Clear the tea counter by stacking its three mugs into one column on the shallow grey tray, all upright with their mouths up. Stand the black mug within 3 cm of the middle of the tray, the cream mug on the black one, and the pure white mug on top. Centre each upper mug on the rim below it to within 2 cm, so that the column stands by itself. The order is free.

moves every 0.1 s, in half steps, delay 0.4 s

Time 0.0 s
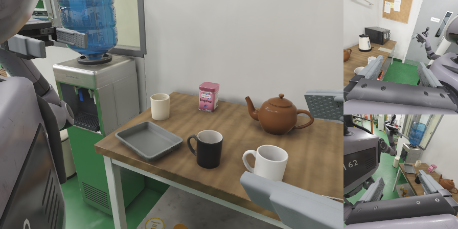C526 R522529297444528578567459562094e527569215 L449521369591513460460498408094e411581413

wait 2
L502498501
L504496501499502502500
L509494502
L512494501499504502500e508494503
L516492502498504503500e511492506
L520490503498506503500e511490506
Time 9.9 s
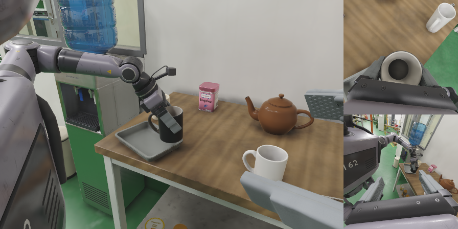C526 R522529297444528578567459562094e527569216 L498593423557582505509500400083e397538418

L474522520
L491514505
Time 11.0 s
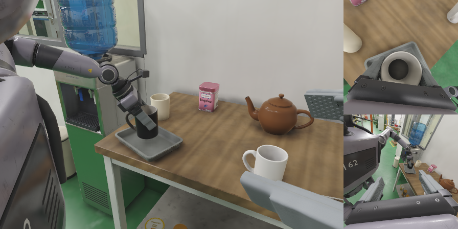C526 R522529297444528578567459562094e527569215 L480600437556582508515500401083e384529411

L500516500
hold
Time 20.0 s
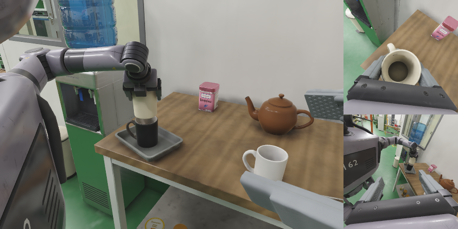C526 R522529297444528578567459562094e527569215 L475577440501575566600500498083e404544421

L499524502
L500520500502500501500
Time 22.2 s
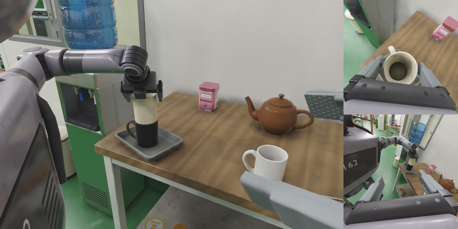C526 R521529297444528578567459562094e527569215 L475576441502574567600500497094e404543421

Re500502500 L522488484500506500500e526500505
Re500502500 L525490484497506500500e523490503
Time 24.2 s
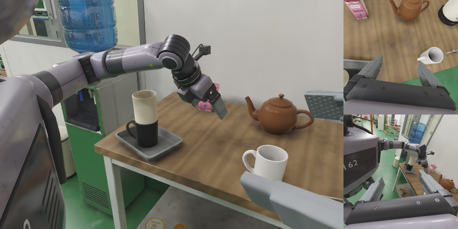C526 R522529297444528578567459562094e527569216 L526574407547581535557502418094e437547422

L569536457497532500500
L574542454497526500500
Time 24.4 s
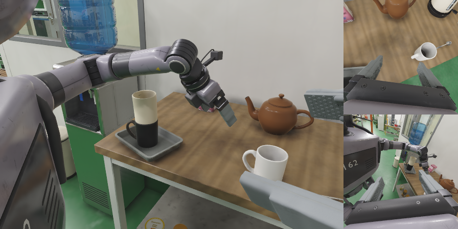C526 R521529297444528578567459562094e527569216 L532576403551582528545503411094e442549421

L564540464497514500500
L547534476
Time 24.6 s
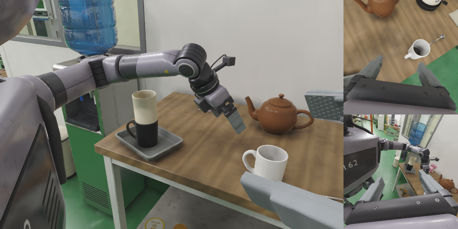C526 R522529297444528578567459562094e527569216 L539579398553582519532502405094e445549419

L529522489500500500500
L514512495
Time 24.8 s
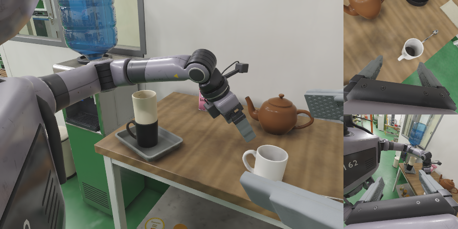C526 R521529297444528578567459562094e527569216 L546583394554583512520501402094e451551417

L506506499
hold
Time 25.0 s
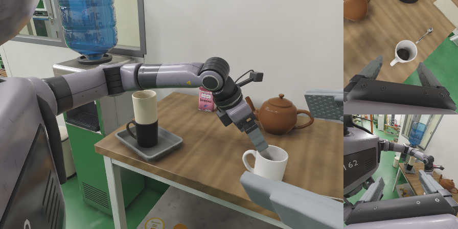C526 R522529297444528578567459562094e527569216 L553587389555583507513500401094e457553414

hold
hold
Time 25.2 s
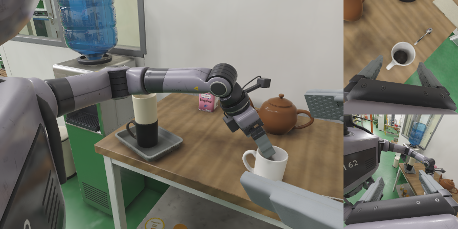C526 R522529297444528578567459562094e527569216 L557590388554584507513500401094e460554413

L511514499
L525530497
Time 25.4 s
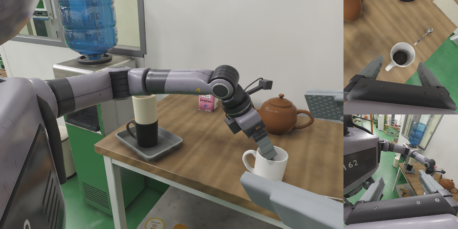C526 R522529297444528578567459562094e527569216 L557591388554584507513500401094e460554412

L538550497
L542560502
L536558503
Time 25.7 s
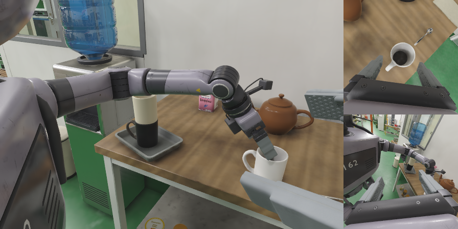C526 R522529297444528578567459562094e527569216 L557591388555583507513500401094e460554412

L530546503
L523536503
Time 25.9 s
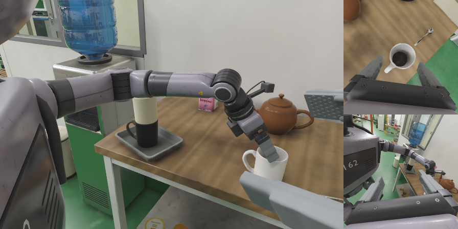C526 R521529297444528578567459562094e527569216 L560594387555583507513500401094e462555411

L516526502
hold
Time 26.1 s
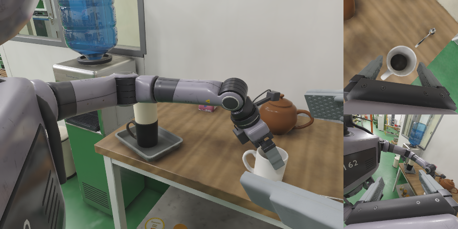C526 R522529297444528578567459562094e527569216 L564600387554584507513500401094e465558408

L502504501
L500500500
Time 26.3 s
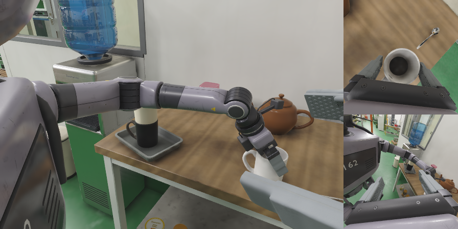C526 R522529297444528578567459562094e527569216 L568605388554584507513500401094e468560406

L500500500500500500474
hold
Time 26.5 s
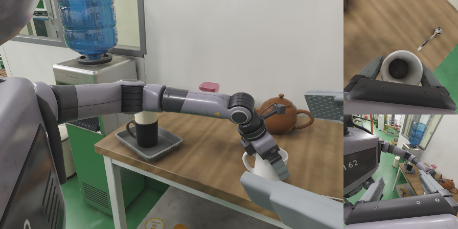C526 R522529297444528578567459562094e527569216 L569608388555584507513500401094e469561404

hold
hold
hold
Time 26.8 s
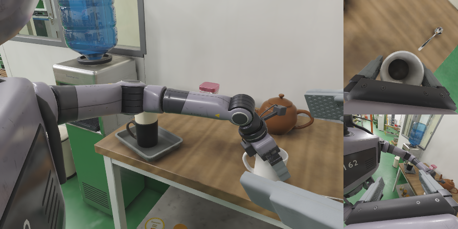C526 R522529297444528578567459562094e527569216 L570608388555583507513500401094e469561404

hold
hold
hold
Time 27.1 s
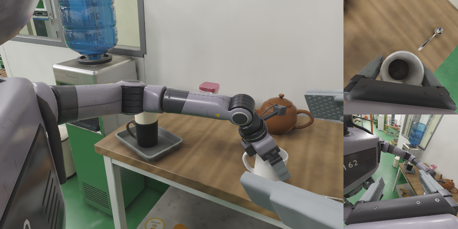C526 R522529297444528578567459562094e527569216 L570608388555583507513500401084e469561404

L500478500
L499452502
L495420504
L483406509
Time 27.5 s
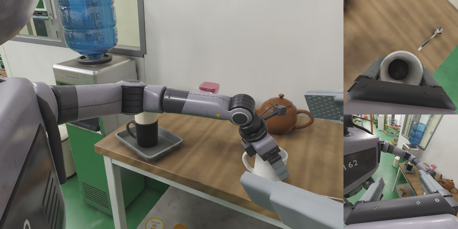C526 R522529297444528578567459562094e527569216 L570608388555583507513500401084e469561404

L459404524500498500500
L436414534500496500500
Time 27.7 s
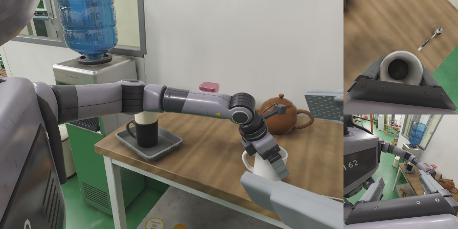C526 R522529297444528578567459562094e527569216 L570606388555584507513500401084e469561404

L420428544500494500500
L415434548500494500500e424472545
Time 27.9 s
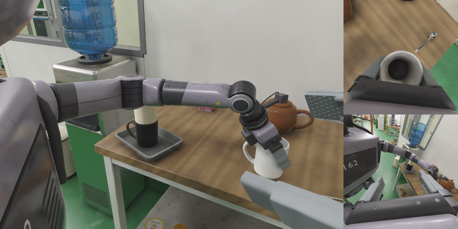C526 R522529297444528578567459562094e527569216 L569597389555583507513500401084e469558405

L411440550500494500500e420470541
L409444551500494500500
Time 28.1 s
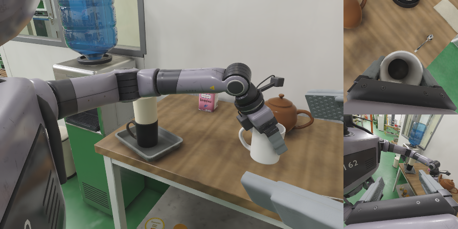C526 R522529297444528578567459562094e527569216 L564588392555583508514500401084e466554408

L408448550500494500500
L408448550500492500500
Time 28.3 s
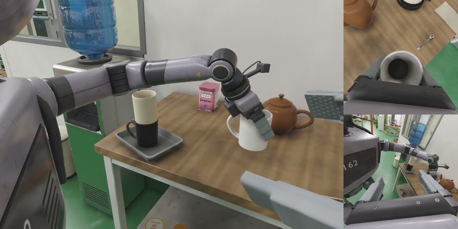C526 R522529297444528578567459562094e527569216 L555581396555583509517500401084e459551413

L405452553500492500500
L405454553500494500500
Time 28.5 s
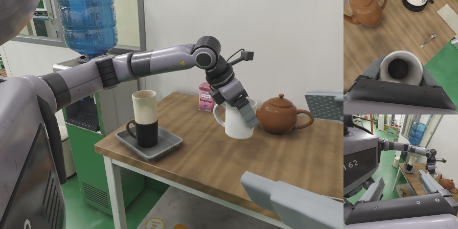C526 R522529297444528578567459562094e527569216 L546575401555583511519500402084e451548418

L403456553500494500500
L404458552502492501500
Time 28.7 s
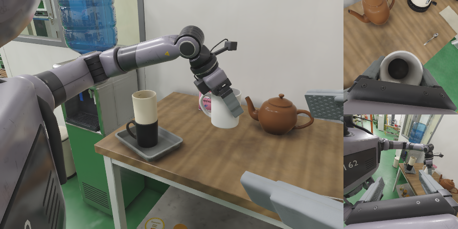C526 R522529297444528578567459562094e527569216 L536569407554583512521500402084e442546421

L403460553502492501500
L403462553500494500500
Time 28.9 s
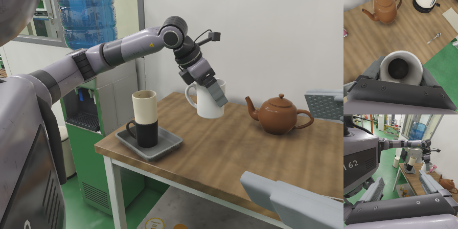C526 R522529297444528578567459562094e527569216 L526565412554583513524500403084e433545423

L401466555500494500500
L401468555500494500500
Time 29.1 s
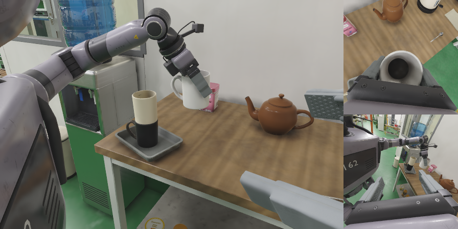C526 R522529297444528578567459562094e527569216 L516560418554583514526500403084e423544423

L404476552500494500500
L412486548
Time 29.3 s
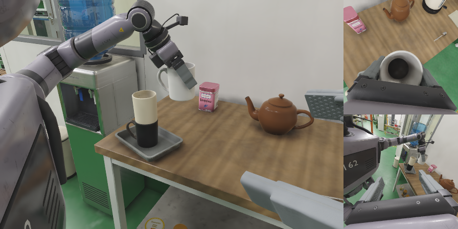C526 R522529297444528578567459562094e527569216 L506556423553583516529500404084e414543423

L436502536
L459512524
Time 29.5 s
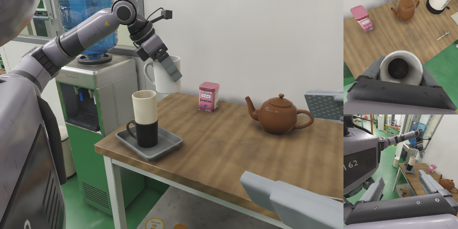C526 R522529297444528578567459562094e527569216 L496553429553583517531500405084e405543421

L483516509
L494512501
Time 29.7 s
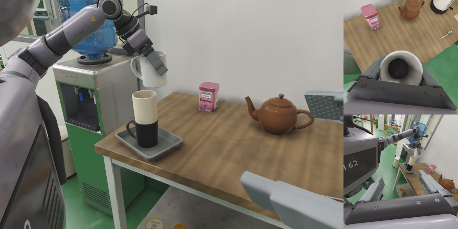C526 R522529297444528578567459562094e527569216 L486551434553583518533500405084e397543419

L501504498502500501500
L500500500
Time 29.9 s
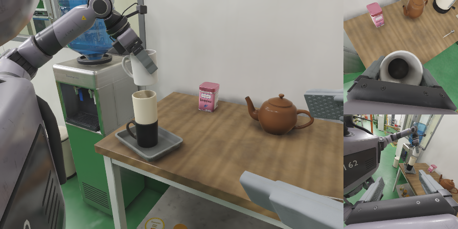C526 R521529297444528578567459562094e527569216 L480552438553583518533499405084e390544416

hold
hold
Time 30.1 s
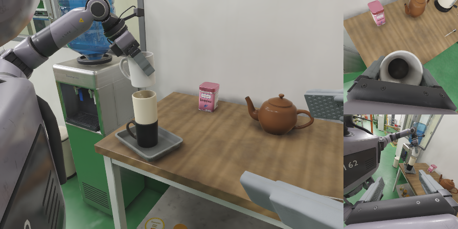C526 R522529297444528578567459562094e527569216 L478554439553583518533499405084e388544415

L499514502496500502500
L499528504495500504500
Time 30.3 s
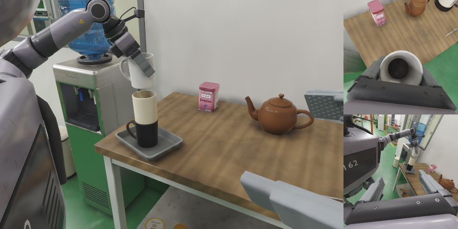C526 R522529297444528578567459562094e527569216 L479554438552583518533500405084e387544415

L498532503
L500526500499498502500
L498520499
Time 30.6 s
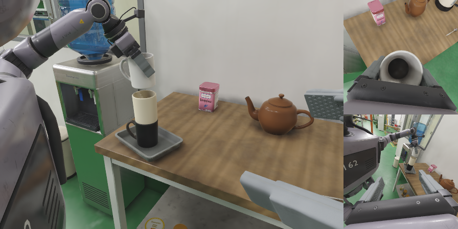C526 R522529297444528578567459562094e527569216 L479554439552583518533500405084e387544415

L500516500
hold
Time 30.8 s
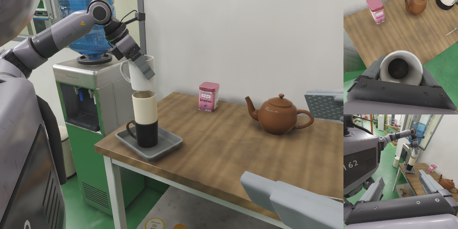C526 R522529297444528578567459562094e527569216 L479557439551584516533498405084e387543414

hold
L498498499
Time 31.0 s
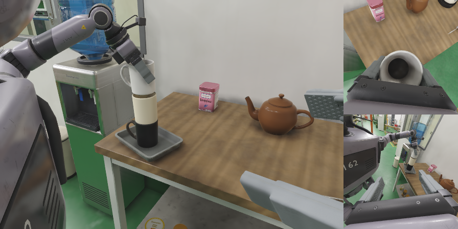C526 R522529297444528578567459562094e527569216 L478560439551585516533498406084e386543414

hold
hold
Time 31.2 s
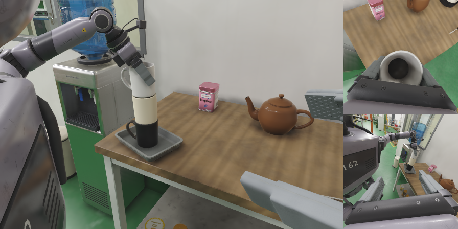C526 R522529297444528578567459562094e527569216 L478562439551585516533498406084e385543413

L500502500
L500504500
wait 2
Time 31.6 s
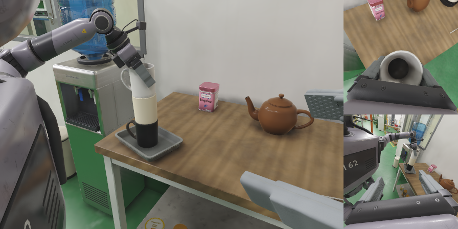C526 R522529297444528578567459562094e527569216 L478563439551585516533498406084e385543413

L500504500
L500508500
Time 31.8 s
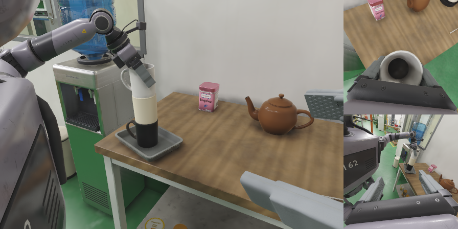C526 R522529297444528578567459562094e527569216 L478563439551585516533498406084e385543413

hold
hold
hold
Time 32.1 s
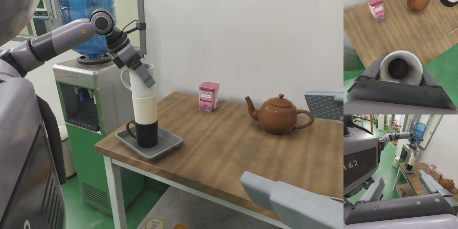C526 R522529297444528578567459562094e527569216 L478563439551584516533498406084e385543413

L500510500499502502510
hold
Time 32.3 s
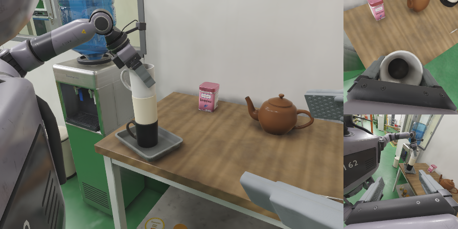C526 R521529296444528578567459562094e527569216 L478563439551584516533498406084e385543413

L502510501499500502500
hold
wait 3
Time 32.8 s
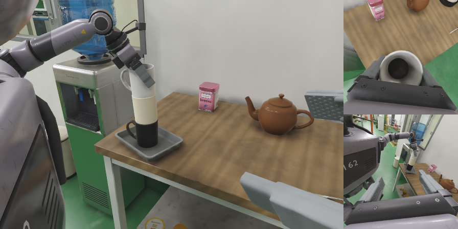C526 R521529296444528578567459562094e527569216 L478563439551584516533498406084e384543413

hold
L498476499e509508507
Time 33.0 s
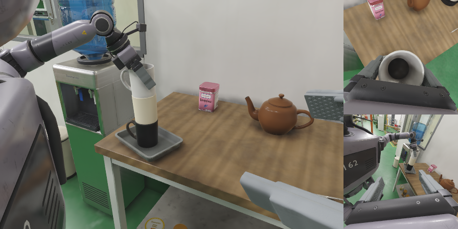C526 R522529297444528578567459562094e527569216 L478564439551585516533498406094e385543413

L500450497
L500424500
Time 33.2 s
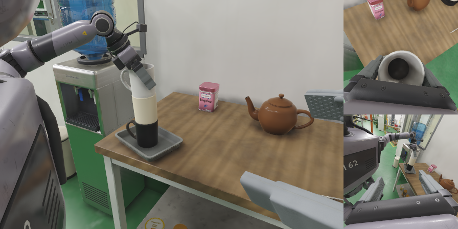C526 R522529297444528578567459562094e527569216 L478564439551585516533498406094e385543413

L504408505
L515406527498502499500
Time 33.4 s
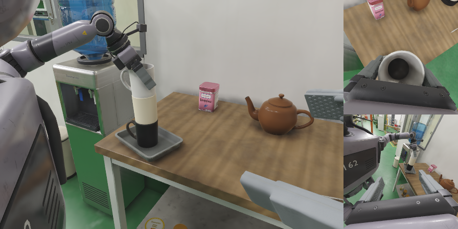C526 R522529297444528578567459562094e527569216 L478564439551585516533498406094e385543413

L527418554
L535438573
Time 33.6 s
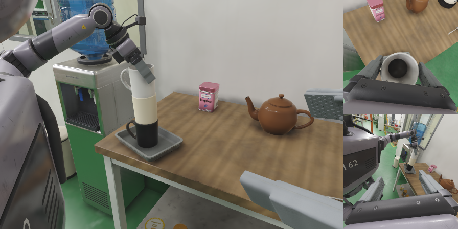C526 R521528297444528578567459562094e527569216 L478557439551585516533498406094e387544414

L538454578
L534474567
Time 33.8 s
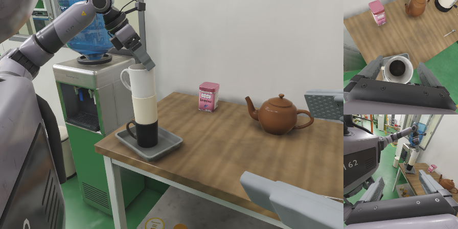C526 R521529297444528578567459562094e527569216 L479547440551585516533498406094e392543417

L523488548
L512496527502498501500
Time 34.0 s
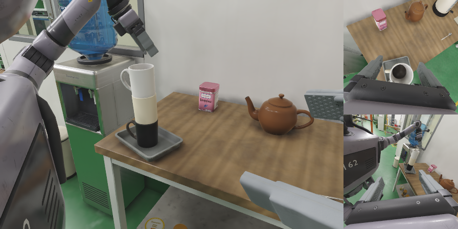C526 R521529297444528578567459562094e527569216 L482539447551585515532497405094e401542420

hold
hold
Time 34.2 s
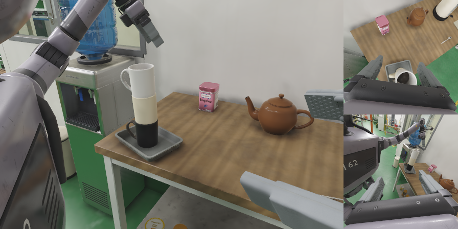C526 R522529297444528578567459562094e527569215 L486534454551585515532497405094e411541422

hold
hold
